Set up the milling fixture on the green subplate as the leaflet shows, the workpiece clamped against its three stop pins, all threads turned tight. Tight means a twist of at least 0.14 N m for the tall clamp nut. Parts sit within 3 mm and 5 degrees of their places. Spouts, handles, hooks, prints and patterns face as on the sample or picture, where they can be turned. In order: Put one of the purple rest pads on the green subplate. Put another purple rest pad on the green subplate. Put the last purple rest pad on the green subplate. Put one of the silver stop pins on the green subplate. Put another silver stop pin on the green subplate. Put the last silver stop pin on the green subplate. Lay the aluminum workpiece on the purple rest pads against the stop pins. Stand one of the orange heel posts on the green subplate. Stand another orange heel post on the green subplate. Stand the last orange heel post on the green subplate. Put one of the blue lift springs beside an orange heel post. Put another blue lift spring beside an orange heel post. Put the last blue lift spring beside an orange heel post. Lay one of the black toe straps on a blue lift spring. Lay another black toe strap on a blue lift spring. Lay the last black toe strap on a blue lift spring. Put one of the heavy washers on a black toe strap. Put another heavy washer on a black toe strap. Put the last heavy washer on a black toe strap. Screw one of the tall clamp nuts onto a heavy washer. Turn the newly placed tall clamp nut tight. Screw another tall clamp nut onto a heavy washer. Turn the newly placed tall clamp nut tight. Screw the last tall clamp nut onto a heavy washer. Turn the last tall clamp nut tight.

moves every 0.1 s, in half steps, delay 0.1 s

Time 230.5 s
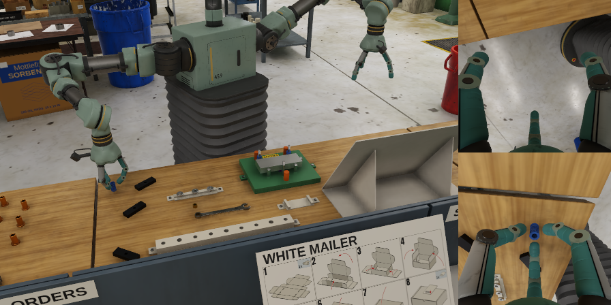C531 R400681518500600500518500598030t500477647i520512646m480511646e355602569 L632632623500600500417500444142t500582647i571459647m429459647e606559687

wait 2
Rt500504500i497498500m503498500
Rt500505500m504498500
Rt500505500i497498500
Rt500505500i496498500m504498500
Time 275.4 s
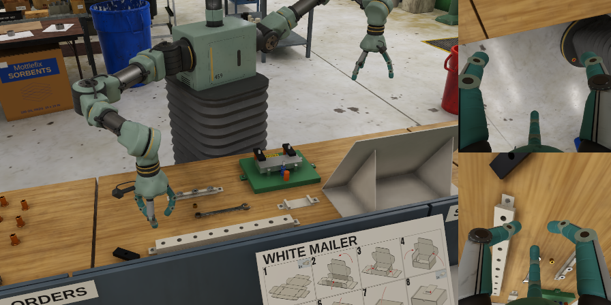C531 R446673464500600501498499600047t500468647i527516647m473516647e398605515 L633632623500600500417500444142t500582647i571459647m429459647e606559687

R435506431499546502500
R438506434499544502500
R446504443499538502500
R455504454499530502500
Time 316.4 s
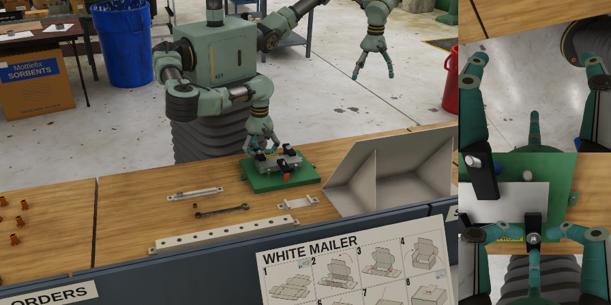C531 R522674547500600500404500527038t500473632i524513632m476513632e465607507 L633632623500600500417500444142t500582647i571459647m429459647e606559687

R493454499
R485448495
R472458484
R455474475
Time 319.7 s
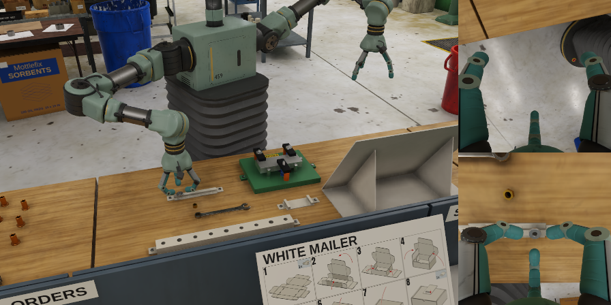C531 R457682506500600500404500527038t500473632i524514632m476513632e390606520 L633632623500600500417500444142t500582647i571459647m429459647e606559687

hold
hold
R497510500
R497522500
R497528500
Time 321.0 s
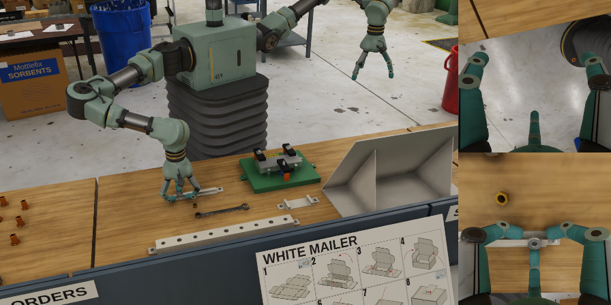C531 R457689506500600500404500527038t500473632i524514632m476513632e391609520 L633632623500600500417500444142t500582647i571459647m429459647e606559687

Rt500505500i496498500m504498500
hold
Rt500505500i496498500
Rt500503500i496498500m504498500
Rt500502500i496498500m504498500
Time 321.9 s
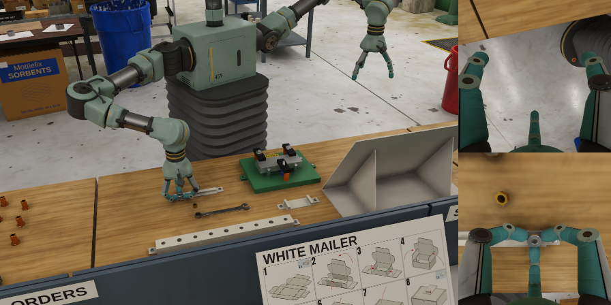C531 R457689506500600500404500527022t500480632i516510632m484510632e391609520 L633632623500600500417500444142t500582647i571459647m429459647e606559687

Rt500504500i496497500m499500500
Rt500500499i499499499m502499499
Rt500501498i497498497m504497497
Rt500500499i498499498m504498498
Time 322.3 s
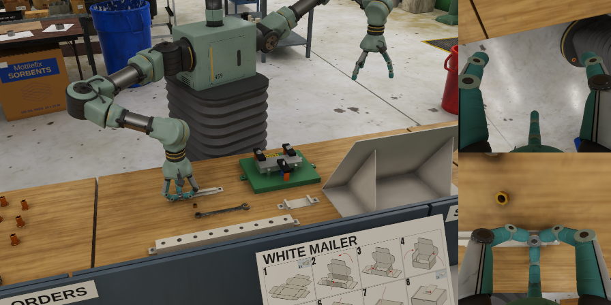C531 R457689506500600500404500527019t500482633i514508633m485509633e391609520 L633632623500600500417500444142t500582647i571459647m429459647e606559687

Rt500501499
hold
Rm502499499
hold
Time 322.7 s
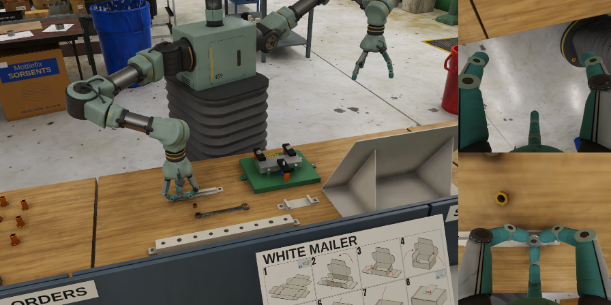C531 R457689506500600500404500527018t500482632i514508632m485508632e391609520 L633632623500600500417500444142t500582647i571459647m429459647e606559687

hold
R499484502
R500470503
R505458504
R512458505
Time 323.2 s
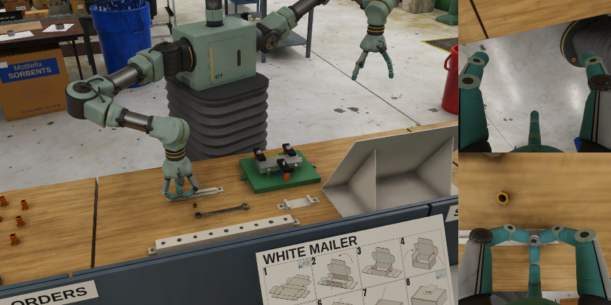C531 R457688506500600500404500527018t500482632i514508632m485508632e390608520 L633632623500600500417500444142t500582647i571459647m429459647e606559687

R523464507e521482484
R538472511
R557480517
R577482521
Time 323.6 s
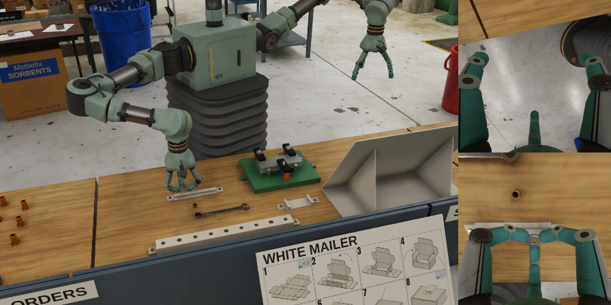C531 R460681507500600500404500527018t500482632i514508632m485508632e392605519 L632632623500600500417500444142t500582647i571459647m429459647e606559687

R599480526
R615478532
R623476534
R628476535
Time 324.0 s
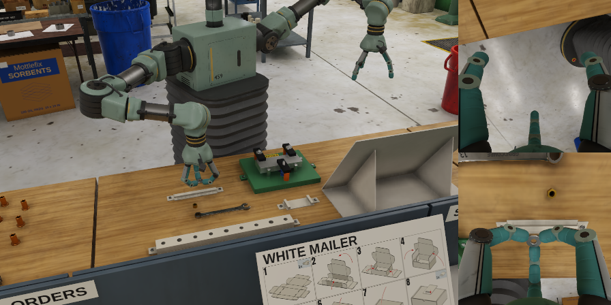C531 R475678511500600500404500527018t500482632i514508632m485508632e406605511 L633632623500600500417500444142t500582647i571459647m429459647e606559687

R628476535
R628476535
R628476535
R626476534
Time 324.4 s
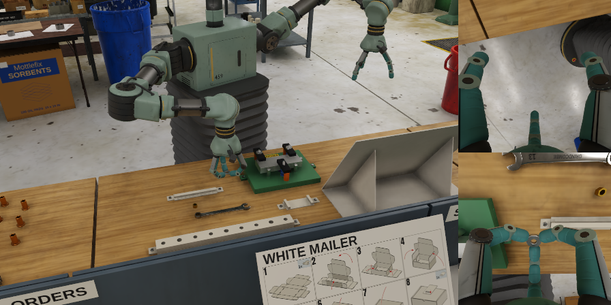C531 R497675517500600500404500527018t500482632i514508632m485508632e428604505 L633632623500600500417500444142t500582647i571459647m429459647e606559687

R626476534
R625476535
R621476534
R615478532
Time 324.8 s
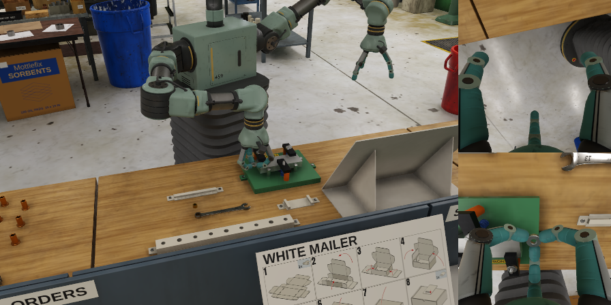C531 R519671522500600500404500527018t500482632i514508632m485508632e451603504 L633632623500600500417500444142t500582647i571459647m429459647e606559687

R594482525
R574486521
R549494513
R533504510
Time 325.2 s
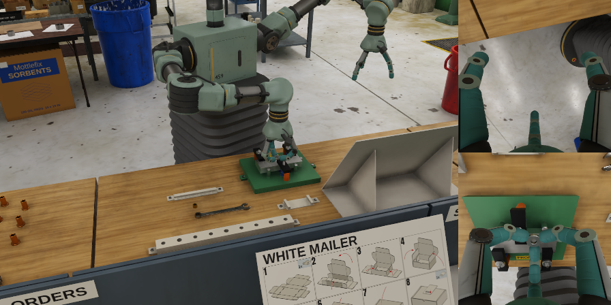C531 R536668527499600500404499527018t500482632i514508632m485508632e469602508 L633632623500600500417500444142t500582647i571459647m429459647e605559687

R516514506
R507522504
hold
R497508500
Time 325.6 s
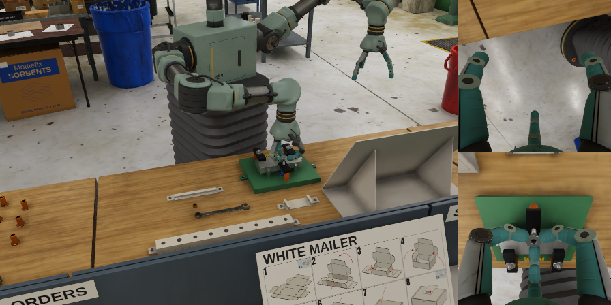C531 R541670528500600500404500527018t500482632i514508632m485508632e473603509 L633632623500600500417500444142t500582647i571459647m429459647e605559687

R497500500i499498499m502498498
hold
hold
R496502502
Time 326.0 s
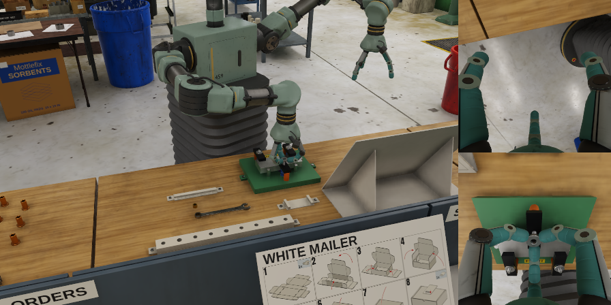C531 R541671528500600500404500527018t500482632i514508632m485508632e473604509 L633632623500600500417500444142t500582647i571459647m429459647e605559687

R494506500
R494510500
R496510499
R497506500
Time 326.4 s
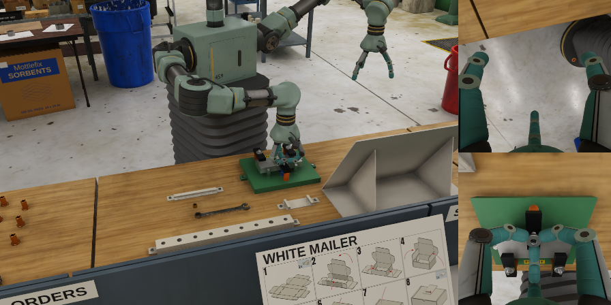C531 R541672528500600500404500527018t500481632i514507632m486508632e473604509 L633632623500600500417500444142t500582647i571459647m429459647e605559687

hold
hold
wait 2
R497500500
hold
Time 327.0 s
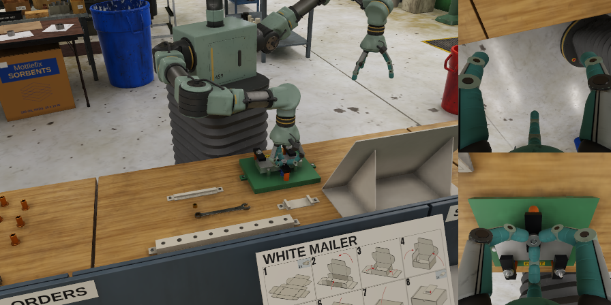C531 R541674528500600500404500527018t500481632i514507632m486508632e473605509 L633632623500600500417500444142t500582647i571459647m429459647e605559687

hold
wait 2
Rt500501500i499500499m501499500
Rt500501500i499500500m501500500
Rt500498500i501501500m499501500
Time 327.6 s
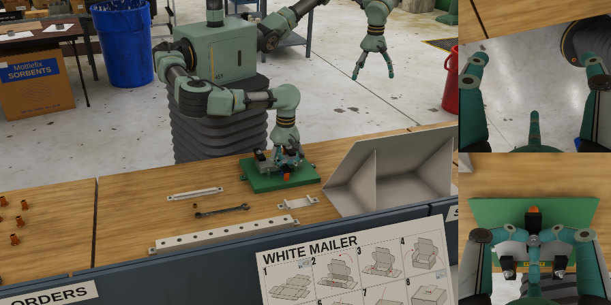C531 R541674528500600500404500527018t500481632i514508632m486508632e473605509 L633632623500600500417500444142t500582647i571459647m429459647e605559687

Rt500497500i503501500m497501500
Ri503501500m497501500
hold
Ri502502500m499501500
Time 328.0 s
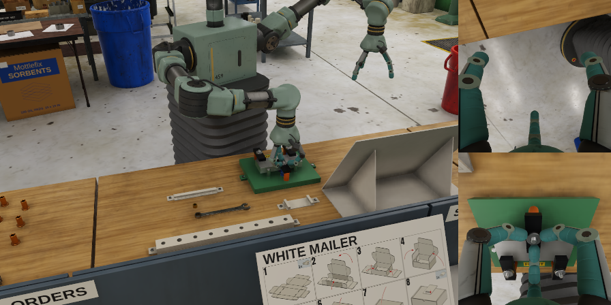C531 R541674528500600500404500527023t500479632i516509632m483509632e473605509 L633632623500600500417500444142t500582647i571459647m429459647e605559687

Rm499501500
Rm499501500
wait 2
Rm500501500
R499490502
R499476502
R494458500
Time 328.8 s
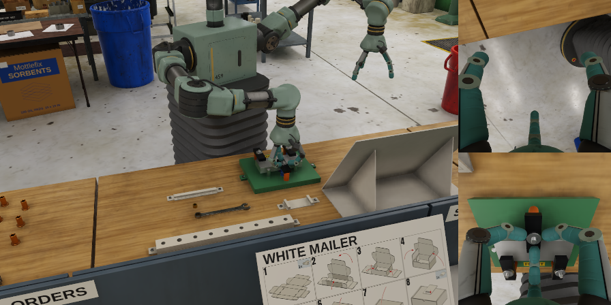C531 R541674528500600500404500527027t500478632i518511632m482511632e473605509 L633632623500600500417500444142t500582647i571459647m429459647e605559687

R488446498500498500500
R475450492500492500500
R463466485500480500500
R450486478500470500500
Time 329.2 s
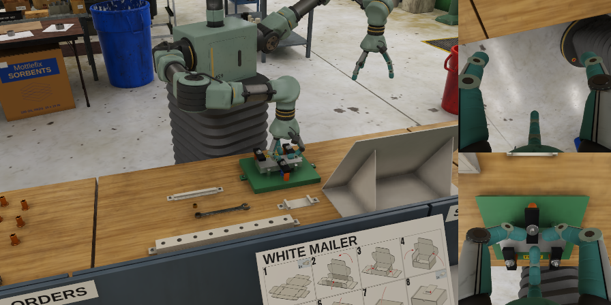C531 R540668528500600500403500526027t500478632i518511632m482511632e472600509 L633632623500600500417500444142t500582647i571459647m429459647e605559687

R438502474502460501500
R431508470502454501500
R428512467500452500500
R426512466501452498500
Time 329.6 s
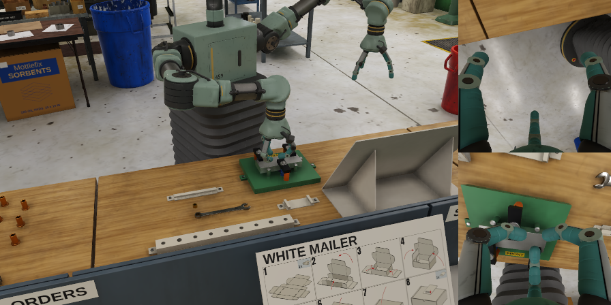C531 R531666523499600500400499505027t500478632i518511632m482511632e463598507 L633632623500600500417500444142t500582647i571459647m429459647e606559687

R425512468500452500500
R425512468500450500500
R427512469500450500500
R428512467500452500500
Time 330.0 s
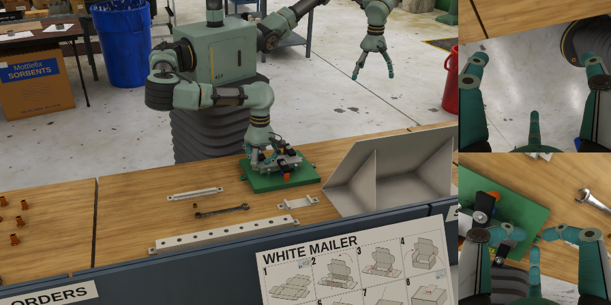C531 R519668518500600500403500477027t500478632i518511632m482511632e450597505 L633632623500600500417500444142t500582647i571459647m429459647e606559687

R428512467500452500500
R426512466500452500500
R425512468500450500500
R425512468500450500500
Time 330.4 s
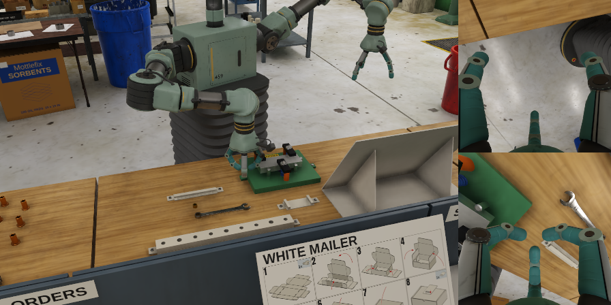C531 R507671512500600500413500450027t500478632i518511632m482511632e438597504 L633632623500600500417500444142t500582647i571459647m429459647e606559687

R426512466500450500500
R426512466500452500500
R426512466500452500500
R427512469500452500500
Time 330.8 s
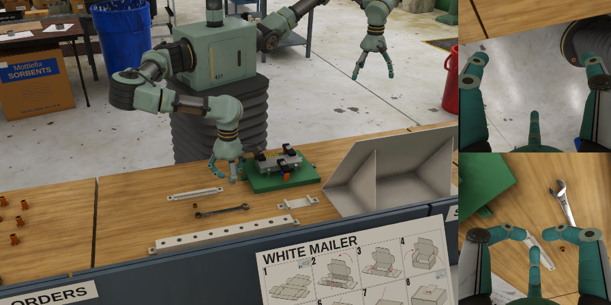C531 R496673507500600500429500430027t500478632i518511632m482511632e426596506 L633632623500600500417500444142t500582647i571459647m429459647e606559687

R427512469500450500500
R428512467500450500500
R428512467500450500500
R432512469500454500500
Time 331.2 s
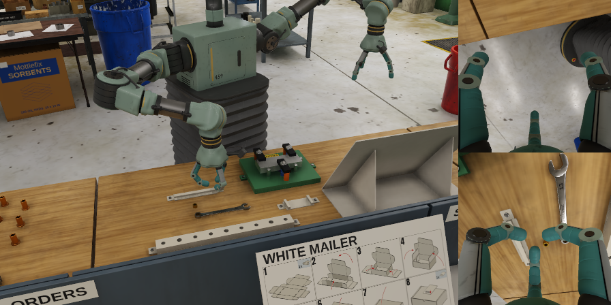C531 R484675501500600500451500413027t500478632i518511632m482511632e415596508 L633632623500600500417500444142t500582647i571459647m429459647e606559687

R441512474500460500500
R452512480500468500500
R462516486500476500500
R474522491500486500500
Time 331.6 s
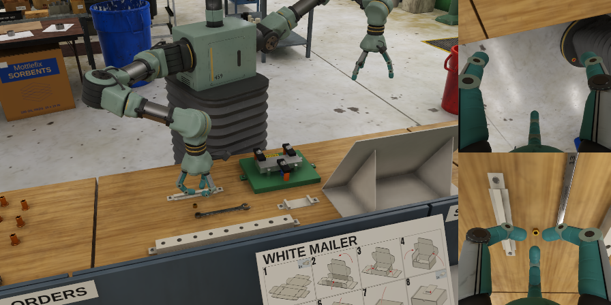C531 R473678496500600500477500403027t500478632i518511632m482511632e407597511 L633632623500600500417500444142t500582647i571459647m429459647e606559687

R485528495
R493526499
hold
hold
